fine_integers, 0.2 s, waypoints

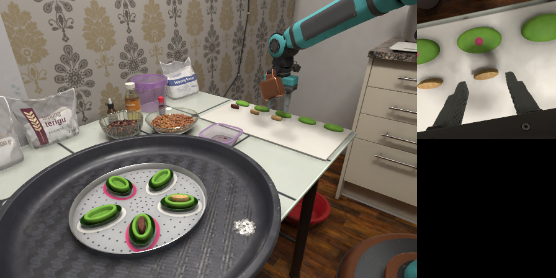R 615 -304 60, -1 0 -100, -99 14 1, 54. Camera 343 678 449, 45 -76 -46, -87 -50 -2
61463,-30369,5993,20543,-23713,-65,5359

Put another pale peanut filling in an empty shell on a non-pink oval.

61497,-30228,5948,20543,-23714,-71,5358
